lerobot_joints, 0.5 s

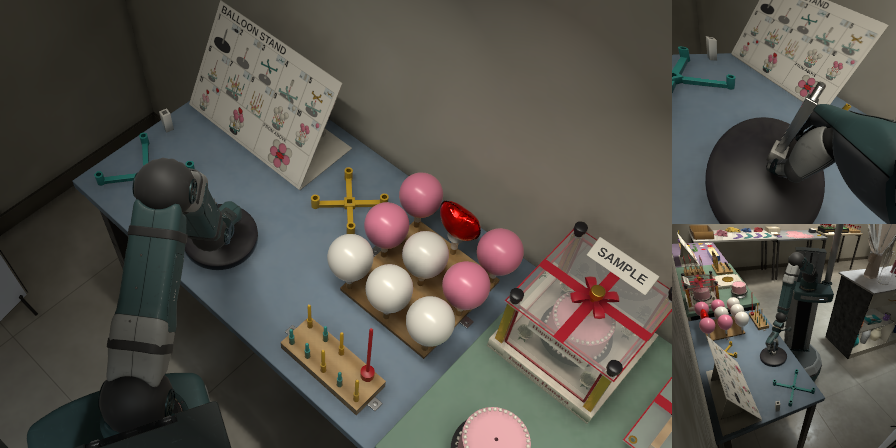R joints 28 52 111 -24 30, 577 -240 41, 26 20 -94, 62 -78 1, 11, tips 16 29 124, 16 65 126, 7 45 63. Torso joints 637. Base. Camera -534 -112 1597, 54 -20 -82, -34 -94 1
{"j1.pos": 27.9, "j2.pos": 52.1, "j3.pos": 110.8, "j4.pos": -24.4, "j5.pos": 30.0, "grip.pos": 12, "thumb_x.pos": 16.3, "thumb_y.pos": 28.7, "thumb_z.pos": 124.5, "index_x.pos": 16.4, "index_y.pos": 64.7, "index_z.pos": 125.6, "middle_x.pos": 6.5, "middle_y.pos": 44.8, "middle_z.pos": 63.1, "t1.pos": 637.4, "forward.pos": 0.0, "left.pos": 0.0, "turn_left.pos": 0.0}

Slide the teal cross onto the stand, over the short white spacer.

{"j1.pos": 27.9, "j2.pos": 42.0, "j3.pos": 114.3, "j4.pos": -17.9, "j5.pos": 30.0, "grip.pos": 25, "thumb_x.pos": 15.0, "thumb_y.pos": 20.0, "thumb_z.pos": 124.5, "index_x.pos": 15.4, "index_y.pos": 73.4, "index_z.pos": 125.5, "middle_x.pos": 6.5, "middle_y.pos": 44.0, "middle_z.pos": 73.7, "t1.pos": 637.5, "forward.pos": 0.0, "left.pos": 0.0, "turn_left.pos": 0.0}
